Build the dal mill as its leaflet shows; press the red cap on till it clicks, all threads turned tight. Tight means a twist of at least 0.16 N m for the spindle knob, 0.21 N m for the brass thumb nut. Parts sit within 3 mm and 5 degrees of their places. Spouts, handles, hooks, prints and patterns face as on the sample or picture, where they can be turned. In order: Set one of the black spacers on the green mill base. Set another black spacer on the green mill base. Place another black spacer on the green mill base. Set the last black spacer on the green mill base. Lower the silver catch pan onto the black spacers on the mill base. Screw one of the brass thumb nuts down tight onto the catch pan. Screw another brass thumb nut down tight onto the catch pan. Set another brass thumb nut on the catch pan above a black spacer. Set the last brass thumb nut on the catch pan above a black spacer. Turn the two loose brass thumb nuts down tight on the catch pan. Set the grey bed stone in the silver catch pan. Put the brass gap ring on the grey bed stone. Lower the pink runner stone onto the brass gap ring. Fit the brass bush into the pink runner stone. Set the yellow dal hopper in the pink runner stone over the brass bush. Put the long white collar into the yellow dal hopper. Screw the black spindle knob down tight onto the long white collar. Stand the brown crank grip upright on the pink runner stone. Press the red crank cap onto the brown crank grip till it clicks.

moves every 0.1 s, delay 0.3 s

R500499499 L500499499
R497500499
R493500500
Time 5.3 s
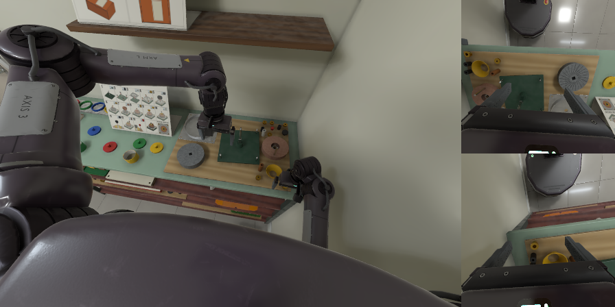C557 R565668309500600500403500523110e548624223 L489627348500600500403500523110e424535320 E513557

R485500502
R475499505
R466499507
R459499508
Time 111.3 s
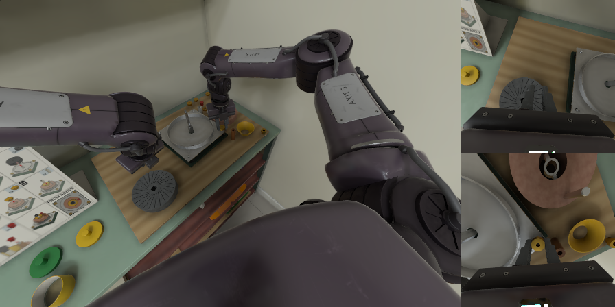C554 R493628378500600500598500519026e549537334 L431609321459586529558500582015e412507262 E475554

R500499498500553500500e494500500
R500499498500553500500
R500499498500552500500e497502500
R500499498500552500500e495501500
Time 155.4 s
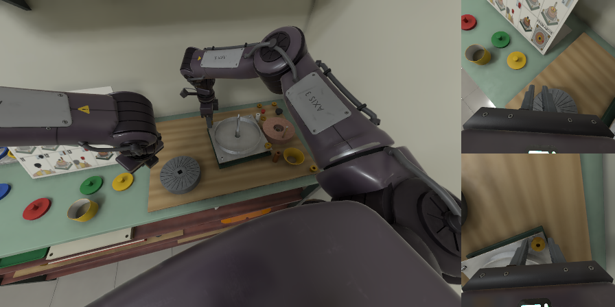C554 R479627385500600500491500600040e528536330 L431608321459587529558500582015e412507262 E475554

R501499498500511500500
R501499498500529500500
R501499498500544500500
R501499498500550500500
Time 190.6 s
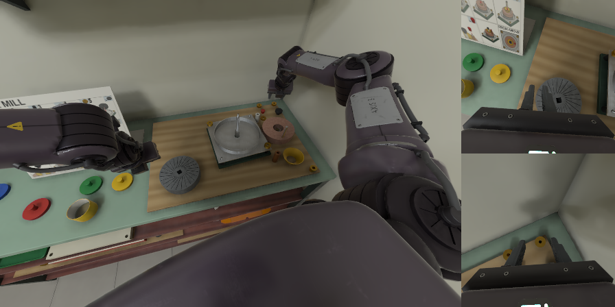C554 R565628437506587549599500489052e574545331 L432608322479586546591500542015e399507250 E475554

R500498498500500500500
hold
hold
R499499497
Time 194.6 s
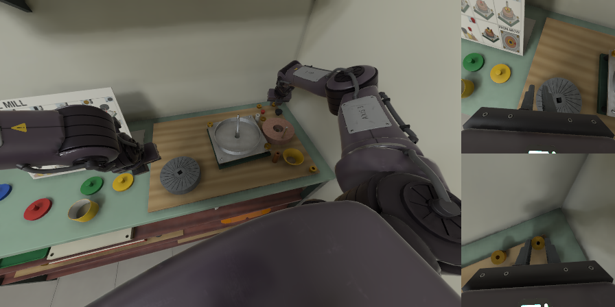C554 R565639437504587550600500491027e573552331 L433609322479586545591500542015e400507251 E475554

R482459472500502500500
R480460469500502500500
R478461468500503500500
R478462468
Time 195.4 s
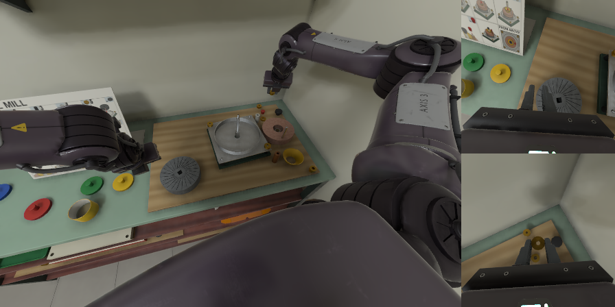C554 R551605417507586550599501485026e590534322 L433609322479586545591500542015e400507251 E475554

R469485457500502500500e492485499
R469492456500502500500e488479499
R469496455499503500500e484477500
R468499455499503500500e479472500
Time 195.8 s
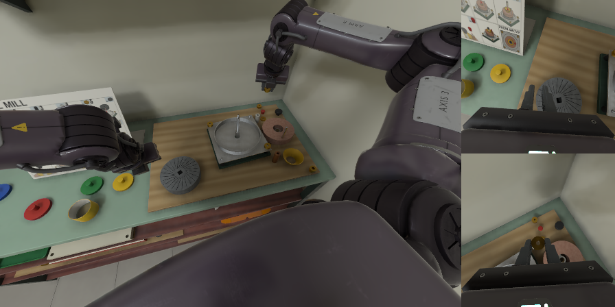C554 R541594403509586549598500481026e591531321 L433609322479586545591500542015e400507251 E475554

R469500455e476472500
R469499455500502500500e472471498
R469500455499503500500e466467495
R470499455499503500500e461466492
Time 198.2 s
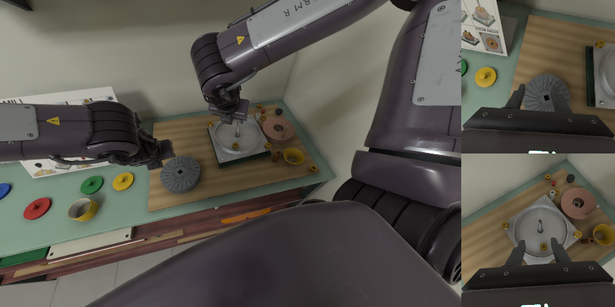C554 R508595362513587548597500474052e564500315 L448611329487587548596500527053e409508262 E475554

R523502547501497500500e521530512 L548505518501515500500e526510521
R523502547501497500500e516529511 L547505518501514500500e526510519
R522504546500497500500e511528511 L547505518500514499500e527511518
R522510544500497500500e506529511 L547505518500515499500
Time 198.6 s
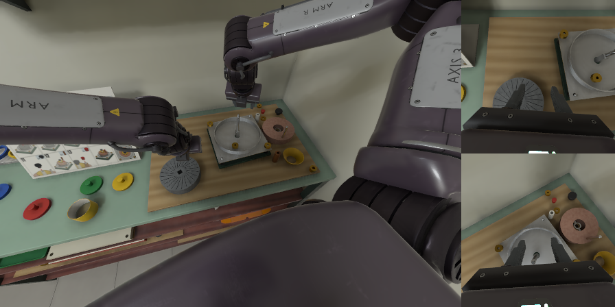C554 R517596380511587549598500478052e573510320 L467613337496587549600501507053e418510269 E475554

R521517543501497500500e503530511 L546505518500515500500
R519524540501497500500e498531512 L542504516501513500500
R517529537501496500500e494528511 L536503513501511499500
R516533534501496500500 L525502509500508499500
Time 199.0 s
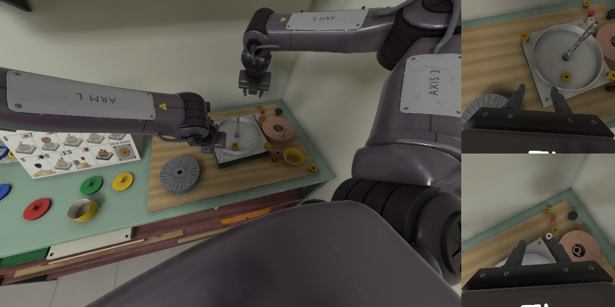C554 R528600402509587549598500482052e579522324 L489616345507587549599500485053e430515277 E475554

R514535532501497500500 L515501505500505500500
R511534529501497500500 L507500501
R510532526501497501500e481527510
R507523519e482525509
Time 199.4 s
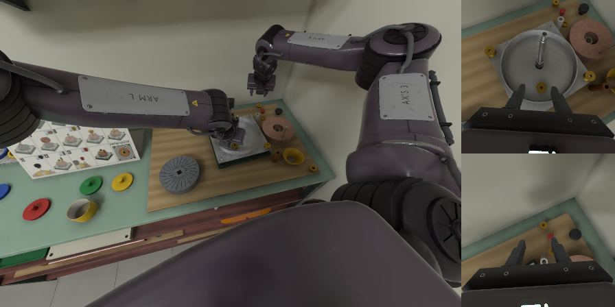C554 R538615421507587549599500487052e575536329 L506618352516587547594500467053e441520281 E475554

R504515511500498500500
R499506504
hold
hold
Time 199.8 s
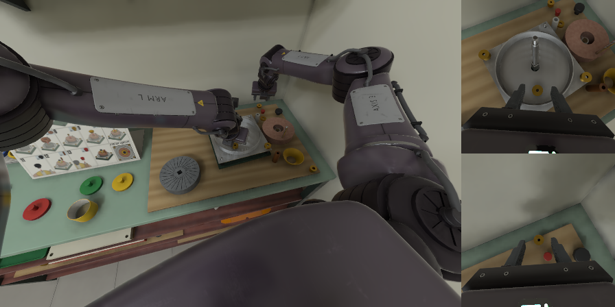C554 R543628432505587549600500490052e569545332 L507618352516587547594500466053e442520281 E475554

hold
hold
R500499498
hold
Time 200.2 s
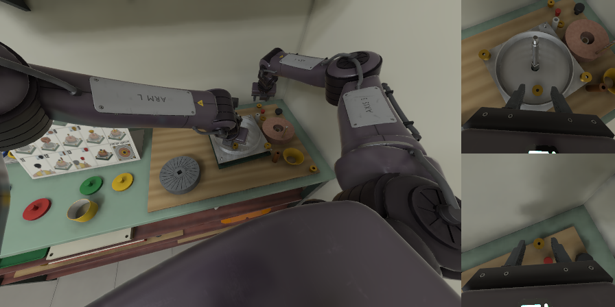C554 R543629433504587549600500491052e569546332 L507618352517587547594500466053e442520281 E475554

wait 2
R499502498 L499503498
R499508498 L499508498e496513505
R500515497 L499516498e494521507
R500519498 L499520499500501499500e494525508
R500516498 L500517499e496521506
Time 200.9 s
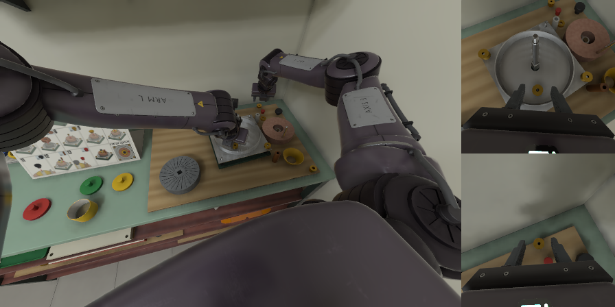C554 R543630433504587550600500492052e569546333 L507619352516587547594501466053e442520282 E475554

R499511498 L500511498e498515504
Le500510503
R500499497 L499500498
hold
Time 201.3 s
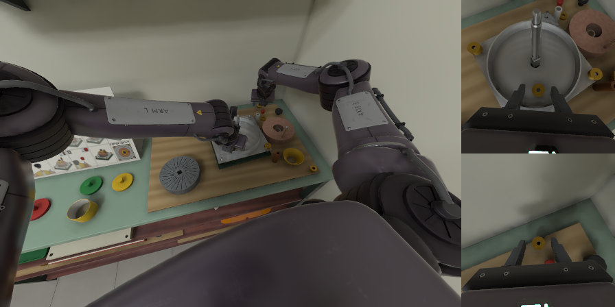C554 R543638433504587549600500491052e567550333 L507627352518587547594500465053e439529284 E475554

R500499498501501500460 L499499498500500500460
R500499498501500500460 L500499499500500500460
R500499498500500500460 L500499499500500500460
hold
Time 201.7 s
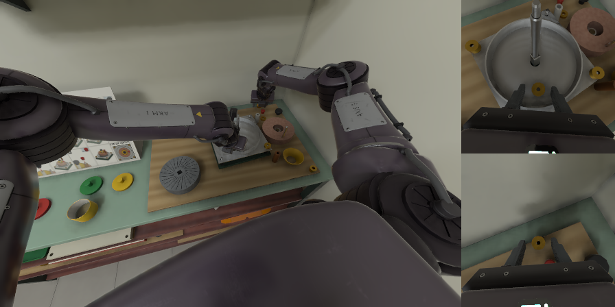C554 R543639433504587550600500491052e567551333 L507628352518587547594500465053e438531285 E475554

L499499498501500500460
R499498498500500500460 L499499498501500500467
R499498498500500500469
hold
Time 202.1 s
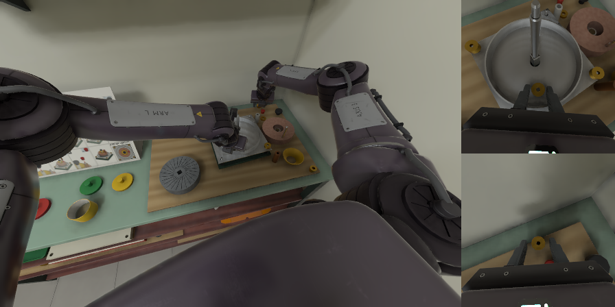C554 R543639433505587550600500491039e567551333 L507628352517587547594500465028e438531285 E475554

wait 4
R500493497500498500500 L500494499
R500488497500496500500 L499487498
R499488497500490500500 L497477495
R497490496501484500500 L493470491
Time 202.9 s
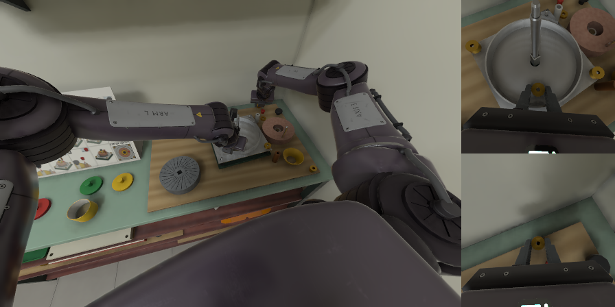C554 R543639433504587550600500491027e567550333 L507628352517586547594500465027e438530284 E475554

R497490496501482500500 L483475481
R496490495500481500500 L475485471
R494490493500481500500 L475500470
R494491491500482500500 L479512475
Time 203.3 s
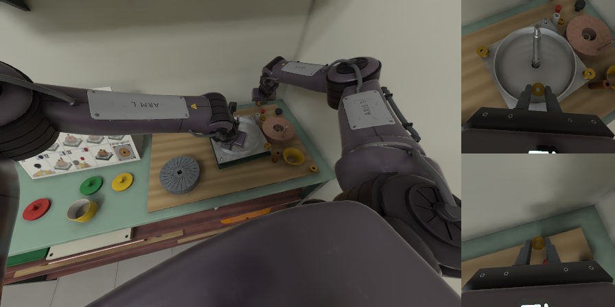C554 R543635432497587550600500506027e572548331 L505619350517586547594500465027e435525282 E475554

R495492491500482500500 L486514483e490502497
R495493490500481501500e505501498 L493510490
R495492488500481501500e506501498 L497504495
R494492486500482500500
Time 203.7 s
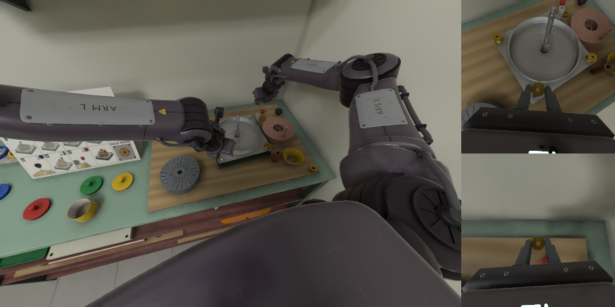C554 R541631431483587547594500534027e577545330 L495618339518586548594500465027e423522278 E475554

R492492484500482500500
R490492483500481500500
R491493482500481500500e501500499
R492493482500482500500e501501499
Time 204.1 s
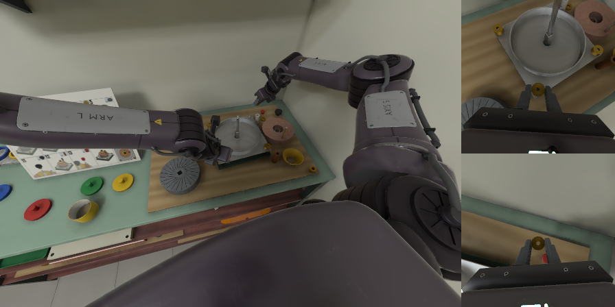C554 R538630426470586540580500560027e581545328 L493622337517586547594500465027e422523278 E475554

R492493481500482500500e499499500
R492493481500481500500
R492494482500481500500
R492495483500482500500e492501504
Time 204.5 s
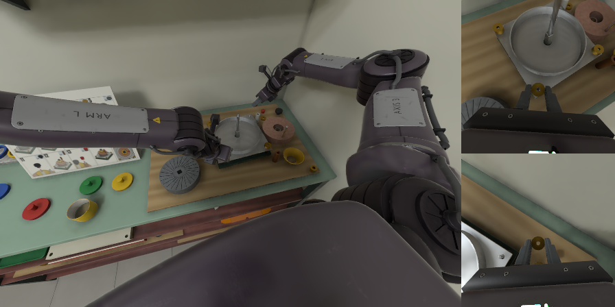C554 R534624418459586529557500582027e584541326 L493620337517586547594500465027e422521277 E475554

R493495483500482500500e489501504
R494496483500481500500e488499505
R494494484500481500500e485499506
R494494483500482500500e486499506
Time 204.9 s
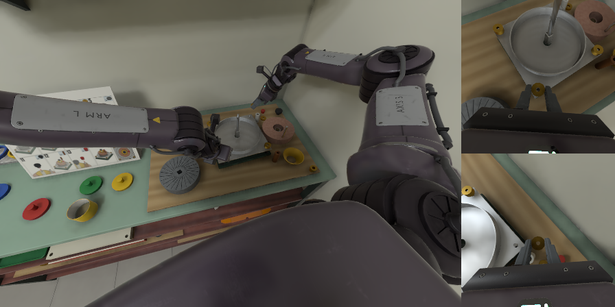C554 R530624411452586516531500595027e583541327 L493621337517586547594500465027e422522278 E475554

R494495483500482500500
R494496483500482500500
R495496487500486499500
R497497491500491499500
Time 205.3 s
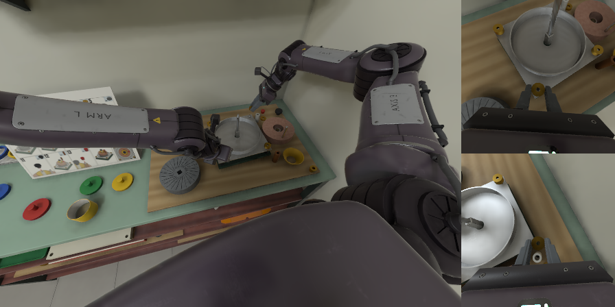C554 R528622404449586501502500600027e579540328 L493621337517586547594500465027e422522278 E475554

R498497494500495500500
hold
hold
hold
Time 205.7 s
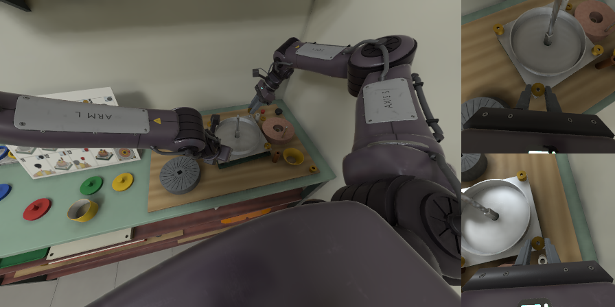C554 R526621400451587492484500599027e576538329 L493621337517586547594500465027e422522278 E475554

R500499498
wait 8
R499502498 L500502498
R498505497 L500505499
R499505498 L500505499
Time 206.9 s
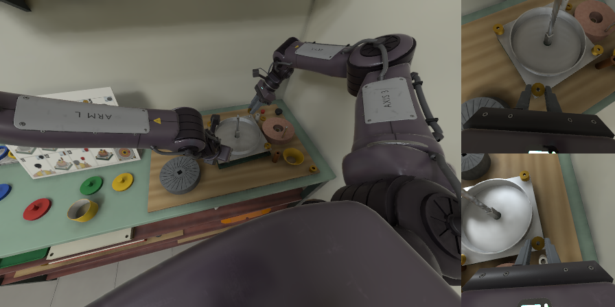C554 R526621400451587491483500599027e576538329 L493621337517586547594500465027e422522278 E475554

R500503498 L500504499
R499503498 L499504498
R499503498 L499504498
R500503498 L500504498
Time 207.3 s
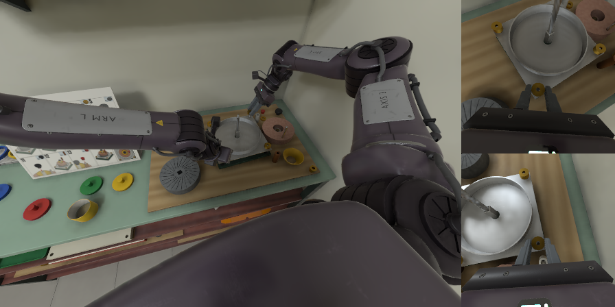C554 R526623400451587491483500599027e576539330 L493623337517586547594500465027e422523278 E475554

R500503498 L500503498
R500503498 L499503499
R500502498 L499503499
R499501498
